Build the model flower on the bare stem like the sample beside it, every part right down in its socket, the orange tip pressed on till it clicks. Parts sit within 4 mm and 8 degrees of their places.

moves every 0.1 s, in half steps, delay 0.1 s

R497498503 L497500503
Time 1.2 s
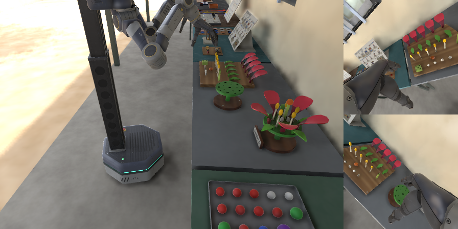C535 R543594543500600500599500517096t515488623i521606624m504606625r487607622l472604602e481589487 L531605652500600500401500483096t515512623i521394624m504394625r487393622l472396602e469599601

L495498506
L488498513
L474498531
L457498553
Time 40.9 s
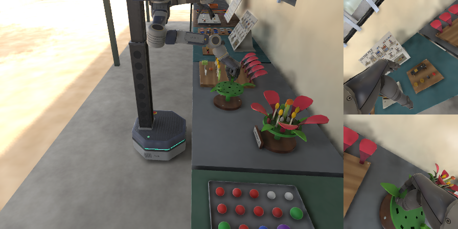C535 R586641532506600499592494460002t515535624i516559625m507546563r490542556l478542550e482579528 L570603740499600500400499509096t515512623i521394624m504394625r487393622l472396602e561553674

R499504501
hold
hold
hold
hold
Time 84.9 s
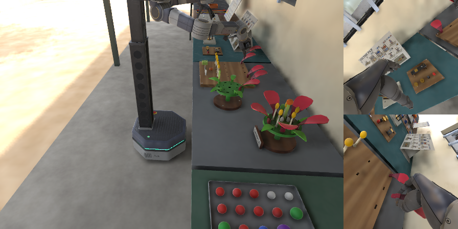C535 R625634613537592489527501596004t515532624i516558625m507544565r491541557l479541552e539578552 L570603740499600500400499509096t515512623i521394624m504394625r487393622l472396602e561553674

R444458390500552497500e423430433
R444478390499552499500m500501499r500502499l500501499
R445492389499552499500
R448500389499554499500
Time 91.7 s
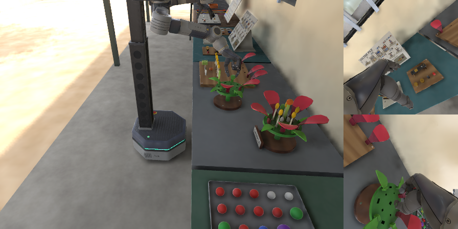C535 R585631529498590456600499493015t515526624i515568625m506544572r490540562l478540556e487563526 L570603740499600500400500509096t515512623i521394624m504394625r487393622l472396602e561553674

R542500613503456500500r500500502e547502505
R542498613503456500500r500500502e551496507
R541498615503456500500r500500502e558494511
R542498616503456500500t500500501e567492516
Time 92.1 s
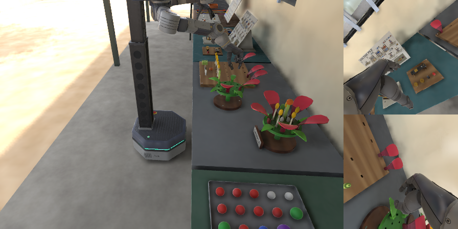C535 R595631553511590459596500526015t515526624i515568625m506543574r490540565l479539559e497563528 L570603740499600500400499509096t515512623i521394624m504394625r487393622l472396602e561553674

R544498614503456500500
R544498612503456500500
R544498612503456503500
R544498612503456503500e579488538
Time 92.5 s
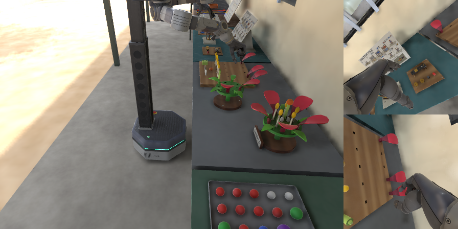C535 R605631579523591466582500557015t515526625i515568625m506543574r490540566l479539560e512562532 L570603740499600500400500509096t515512623i521394624m504394625r487393622l472396602e561553674

R544498612503456500500e575490543
R542498613503456500500
R542496613501456501500
R544498612501456501500
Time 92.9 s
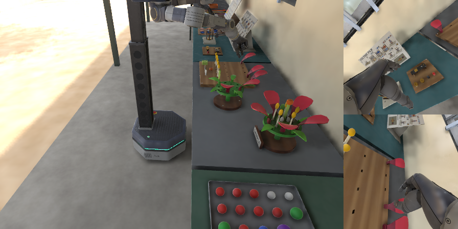C535 R615631604531592477559500581015t515526625i515568625m506543574r490540566l479539560e529561541 L570603740499600500400500509096t515512623i521394624m504394625r487393622l472396602e561554674

R542508610501456501500e567548565
R542520610501456501500e567556578
R544542609500458500500e563566591
R542566602500460500500e556578604
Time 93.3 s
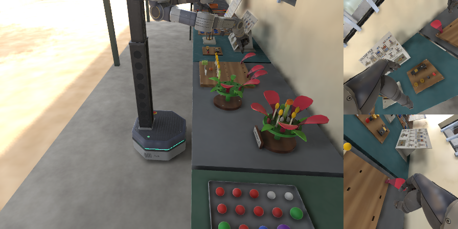C535 R626635628535593489530500595015t515526625i515568625m506543574r490540566l479539560e544569555 L570603740500600500400500509096t515512623i521394624m504394625r487393622l472396602e561553674

R533578579500468500500
R519584553500478500500
R507580525500488500500
R500566506
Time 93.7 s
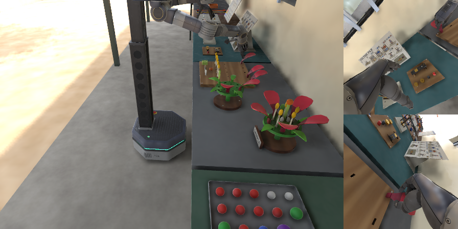C535 R632654645535594497509500600015t515526625i515568625m506543574r490540566l479539560e552588578 L570603740499600500400499509096t515512623i521394624m504394625r487393622l472396602e561553674

R499542499500498497500
R499520499
hold
hold
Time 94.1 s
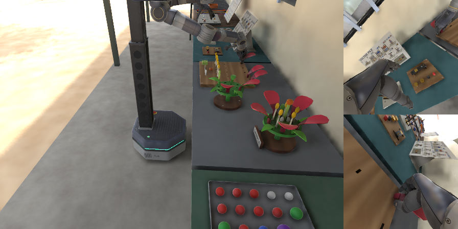C535 R632661645536593497508500600015t515526625i515568625m506543574r490540566l479539560e551592581 L570603740499600500400500509096t515512623i521394624m504394625r487393622l472396602e561553674

R497498500
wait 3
R496498499
hold
R497498497
hold
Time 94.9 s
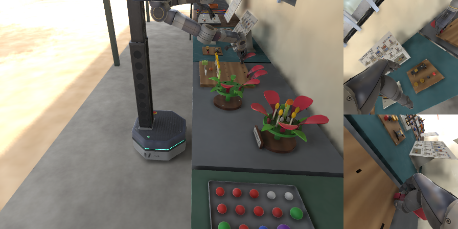C535 R632661645536593497508500600015t515526625i515568625m506543574r490540566l479539560e551592581 L570603740499600500400499509096t515512623i521394624m504394625r487393622l472396602e561553674

hold
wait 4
R494500500t500506500i500495500
hold
R496500499t500506500i500495500
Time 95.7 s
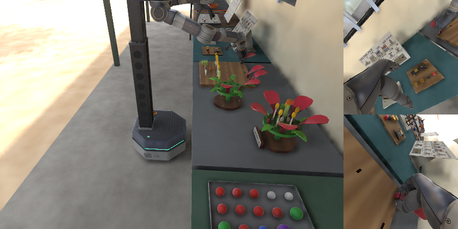C535 R632661645536593497508500600013t515527625i515567626m506543574r490540566l479539560e551592580 L570603740499600500400499509096t515512623i521394624m504394625r487393622l472396602e561553674

Rt499506500i500494500m500500501
Rt499501500i500494500
Rt500502499i500498499
Rt501507498i501494498m500500499r500500499l500500499
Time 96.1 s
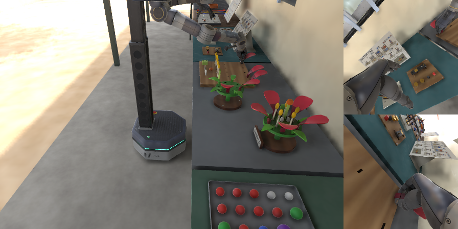C535 R632661644536593497508500600006t515531625i515561626m506543574r490540566l479539560e551592580 L570603740499600500400500509096t515512623i521394624m504394625r487393622l472396602e561553674

Rt501512496i501491497m500500497r500500497l500500497
Rt501513496i502489496l501500497
R497496500m500500497r500500497
R497490500i502488496m500500497r500500497l501501497e504488501
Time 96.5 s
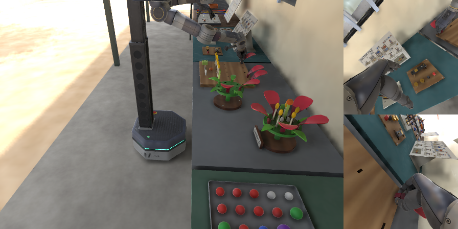C535 R632661644536593497508500600004t515533624i515561625m506543572r490540563l479539557e551592580 L570603740499600500400499509096t515512623i521394624m504394625r487393622l472396602e561553674

R497476500m500500497
R497450497500502500500t501512497m500500497r500500497l500500498
R494426495500504500500m500500497r500501497l500500498
R487412482500514500500
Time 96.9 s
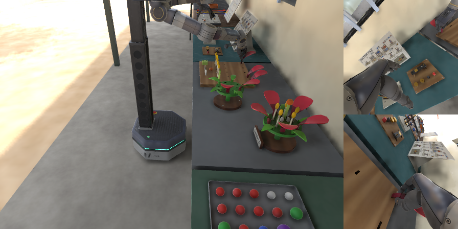C535 R632656644536593497508500600003t515534624i516560625m506544569r490540560l479540554e552588578 L570603740499600500400499509096t515512623i521394624m504394625r487393622l472396602e561553674

R478410465500526500500m500500497l500501498e491426437
R468414446500540497500m500500497r499501498
R461422431500552497500
R455440425500556500500m500501498r499501499l500501499e462412438
